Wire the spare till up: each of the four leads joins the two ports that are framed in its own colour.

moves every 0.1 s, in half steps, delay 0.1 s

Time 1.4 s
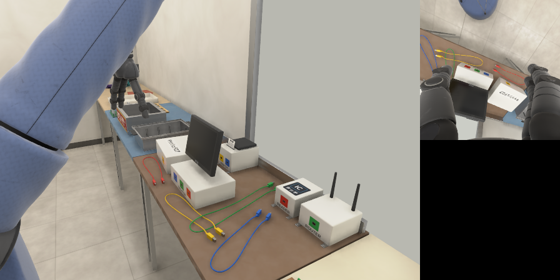C522 R427564491500600500426500567153t500408677i515590678m485590678e481460394

R496498500
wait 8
R496498500500498500500t500501500i500499500m500499500
R496498500500488500500t500509500i500491500m500491500
R498498500500474500500t500512500i500488500m500488500
R498498500500458498500t500511499i500489499m500489499
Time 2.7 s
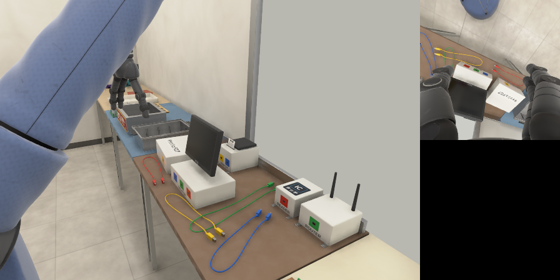C522 R427564491499600500422500562147t500414677i515584679m485584679e481460394

R496498500500450498500t500508499i500490499m500490499
R494498500500456500500t500506500i500489500m500489500e486486495
R496498500500468500500t500506500i500488500m500488500
R498498500500482500500t500506500i500488500m500488500
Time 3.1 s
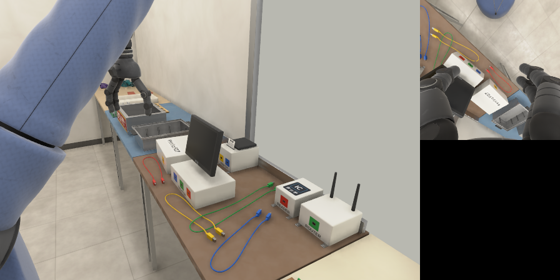C522 R427564491500600499406500535122t500425677i515570678m485570678e478457393

Rt500507500i500488500m500488500
Rt500508500i500488500m500488500
Rt500509500i500488500m500488500
Rt500509500i500488497m500488497
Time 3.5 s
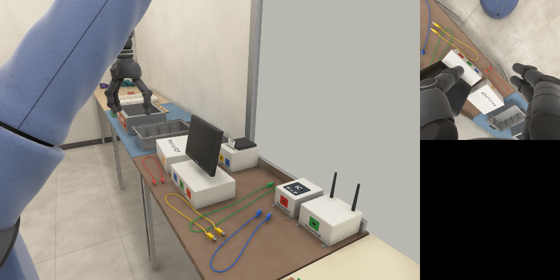C522 R428564491500600499404500530098t500434677i515555678m485555678e477457393

Rt500509500i500488492m500488492
R494496498t500510500i500487486m500487486
R492496498t500510500i500488486m500488486
Rt500511495i500489490m500489490
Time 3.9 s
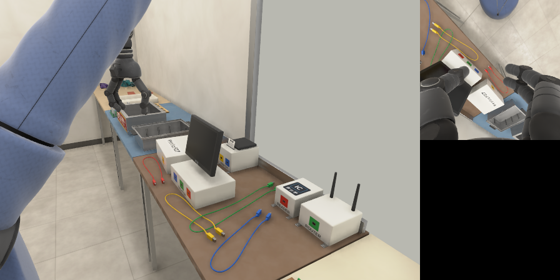C522 R427564491500600499405500530069t500446677i515537667m485537667e477456393

Rt500512489i500490495m500490495
Rt500512485i500491499m500491499
Rt500512487i500495500m500495500
Rt500509492i500495500m500495500
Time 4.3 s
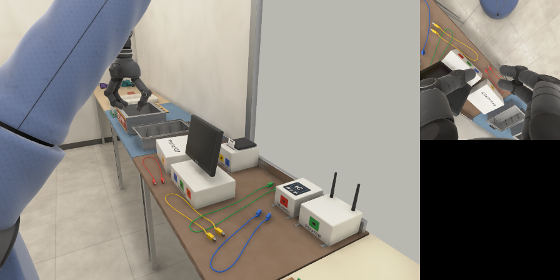C522 R427564491500600499405500530041t500462664i515525660m485525660e477456392

Rt500507497i500495500m500495500 B502503499
Rt500505499 B506509495
Rt500505500 B511519489
R496500506t500507500 B517528483
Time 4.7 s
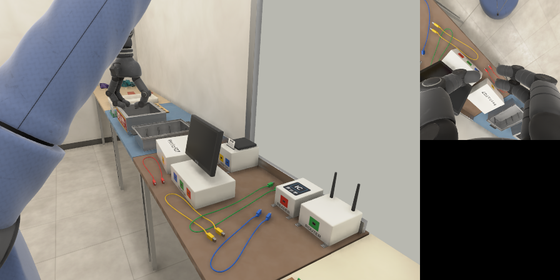C522 R428563493500600500405500531027t500471658i515520660m485520660e477456394

B522536479
Rt500505500 B527544475
Rt500501499i500498499m500498499 B531550472
Rt500505497i500494497m500494497 B534554469
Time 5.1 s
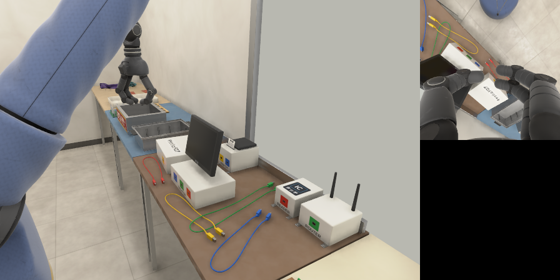C522 R432564507500600499407500537020t500478658i515520660m485520660e474457404

Rt500502499i500498499m500498499 B536557467
Rt500500501i500502501m500502501 B537558466
B536558467
B535555468
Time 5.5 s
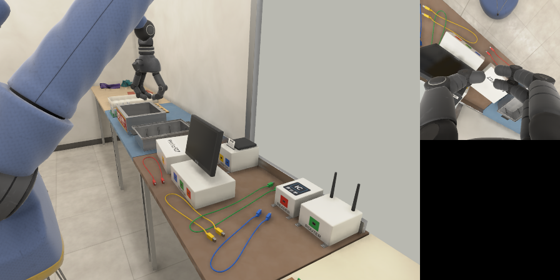C522 R440564527500600499411500546016t500479658i515518659m485518659e473457419

B532551470
B529546474
B524540477
B519532482
